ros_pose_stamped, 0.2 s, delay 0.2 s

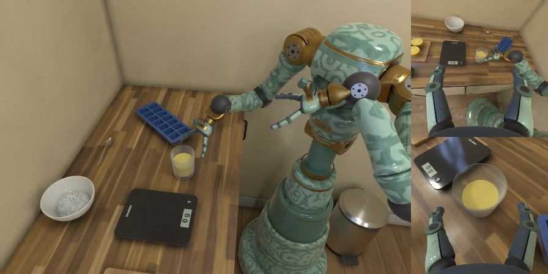R 415 -241 93, 76 8 -64, 10 -99 0, 83, tips 0 -52 95, 0 53 94. L 339 6 364, 46 -71 -53, -78 -61 14, 83, tips 0 50 96, 0 -49 97. Camera 778 318 757, -44 -59 -68, -80 60 0
right_pose: {position: {x: 0.4149, y: -0.2410, z: 0.0928}, orientation: {x: -0.905, y: -0.045, z: -0.421, w: 0.022}}
right_gripper: {position: 0.0832}
right_thumb: {thumb_x: 0.0000, thumb_y: -0.0524, thumb_z: 0.0948}
right_index: {index_x: 0.0000, index_y: 0.0534, index_z: 0.0944}
left_pose: {position: {x: 0.3390, y: 0.0058, z: 0.3635}, orientation: {x: 0.802, y: -0.351, z: 0.405, w: 0.265}}
left_gripper: {position: 0.0832}
left_thumb: {thumb_x: 0.0000, thumb_y: 0.0497, thumb_z: 0.0964}
left_index: {index_x: 0.0000, index_y: -0.0494, index_z: 0.0967}

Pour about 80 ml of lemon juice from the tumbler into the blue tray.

right_pose: {position: {x: 0.4446, y: -0.2363, z: 0.0670}, orientation: {x: -0.905, y: -0.045, z: -0.422, w: 0.022}}
right_thumb: {thumb_x: 0.0000, thumb_y: -0.0544, thumb_z: 0.0938}
right_index: {index_x: 0.0000, index_y: 0.0457, index_z: 0.0961}
left_pose: {position: {x: 0.3392, y: 0.0053, z: 0.3629}, orientation: {x: 0.801, y: -0.351, z: 0.406, w: 0.265}}
